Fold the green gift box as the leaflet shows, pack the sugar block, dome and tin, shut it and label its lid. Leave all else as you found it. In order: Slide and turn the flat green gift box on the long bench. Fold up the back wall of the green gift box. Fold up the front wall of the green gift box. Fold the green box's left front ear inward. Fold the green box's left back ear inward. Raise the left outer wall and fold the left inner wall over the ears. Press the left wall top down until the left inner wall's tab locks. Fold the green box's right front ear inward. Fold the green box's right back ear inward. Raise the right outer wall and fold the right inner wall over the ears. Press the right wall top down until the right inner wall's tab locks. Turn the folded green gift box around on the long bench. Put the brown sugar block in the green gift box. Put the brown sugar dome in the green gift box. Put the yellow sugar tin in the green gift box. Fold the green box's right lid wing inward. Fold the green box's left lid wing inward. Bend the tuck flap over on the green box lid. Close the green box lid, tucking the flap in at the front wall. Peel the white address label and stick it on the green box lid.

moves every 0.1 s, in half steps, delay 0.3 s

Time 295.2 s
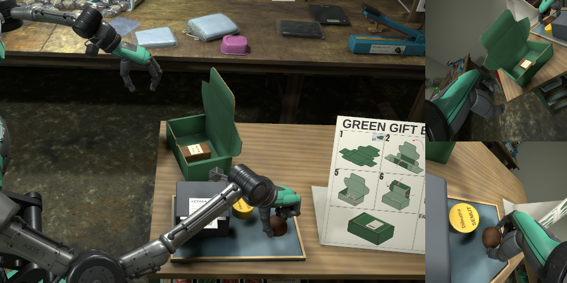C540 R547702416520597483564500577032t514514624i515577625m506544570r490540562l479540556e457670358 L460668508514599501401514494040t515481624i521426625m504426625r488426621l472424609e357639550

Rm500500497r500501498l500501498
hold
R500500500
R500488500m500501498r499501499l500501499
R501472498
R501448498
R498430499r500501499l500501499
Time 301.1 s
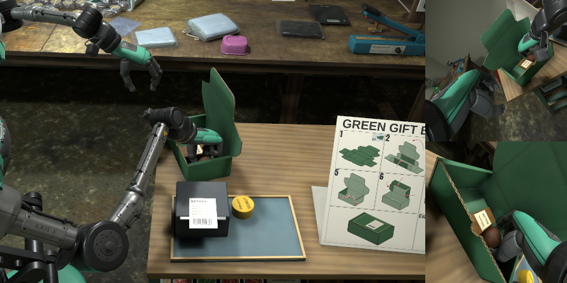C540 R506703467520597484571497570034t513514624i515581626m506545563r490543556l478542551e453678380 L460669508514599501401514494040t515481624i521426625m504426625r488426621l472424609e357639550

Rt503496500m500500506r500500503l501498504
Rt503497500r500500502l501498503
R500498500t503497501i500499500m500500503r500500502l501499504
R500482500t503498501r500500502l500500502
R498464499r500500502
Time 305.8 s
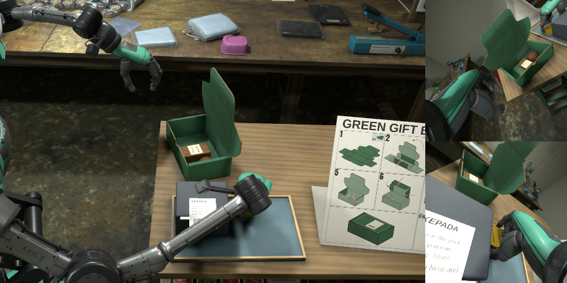C540 R528701429502599513517486598033t515514624i515579626m506543574r490541566l479539560e455674359 L460669508514599501401514494040t515481624i521426625m504426625r488426621l472424609e357639550

R500496500m500500497r500500497l501500497
R500484500t501522496i502480496m500500497r500500497
R500466500m500500497l500500498
R502440501m500500497r500500497l500500498
R499420502
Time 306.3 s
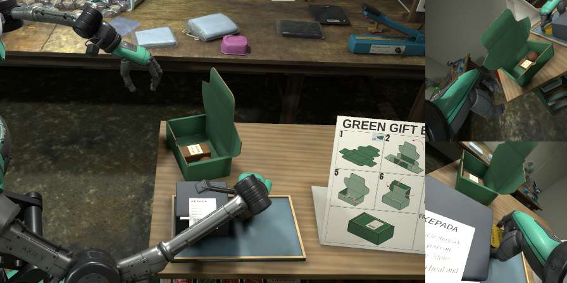C540 R528701429502599514517486598031t515514624i515577625m506544570r490541562l479539556e455674359 L460669508514599501401514494040t515481624i521426625m504426625r488426621l472424609e357639550

R484404500500504500500m500500497r500501497l500501498
R463402500500510500500
R435426517500520500500
R414458542502526501500m500501498r499501499l500501499
R414482571502528501500
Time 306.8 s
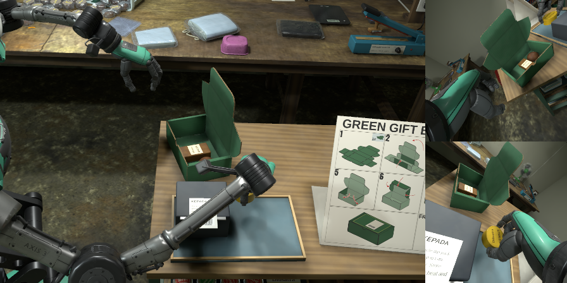C540 R527685429502599514518486597031t515515624i515577625m506544566r491541558l479540553e458669359 L461669508514599501401514494040t515481624i521426625m504426625r488426621l472424609e357639550

R430492593502530501500
R445500609500530503500r500501499l500501499
R457504614502528501500
R461506615502526501500
R461510615502526501500
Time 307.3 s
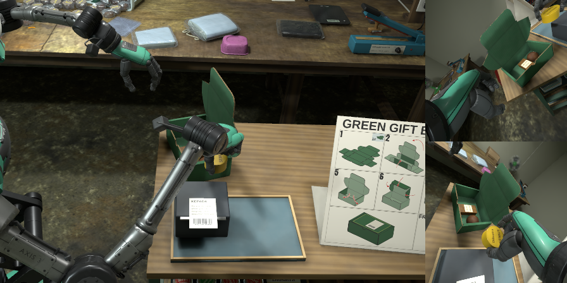C540 R509674442506599513540486591031t515515624i515577625m506545563r490542557l478541552e454674358 L460668508514599501401514494040t515481624i521426625m504426625r488426621l472424609e357639550

R466514616500526500500e503492585
R473520617500524500500e508476579
R481524616500522500500e503472582
R485526609501520498500e492478586
R489518570501512498500
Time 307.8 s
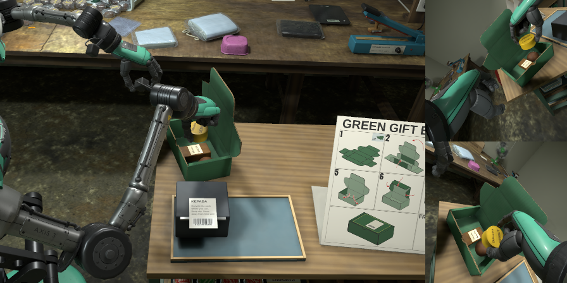C540 R499676471508599511561487578031t515515624i515577625m506545563r490543556l478542551e456674378 L460669508514599501401514494040t515481624i521426625m504426625r488426621l472424609e358639550

hold
hold
hold
hold
hold
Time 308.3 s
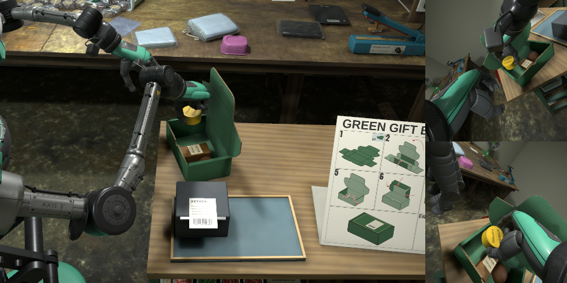C540 R495681493510599509571486569031t515515624i515577625m506545563r490543556l478542551e455669394 L460669508514599501401514494040t515481624i521426625m504426625r488426621l472424609e358639550

hold
R500500497500502500500
hold
hold
hold
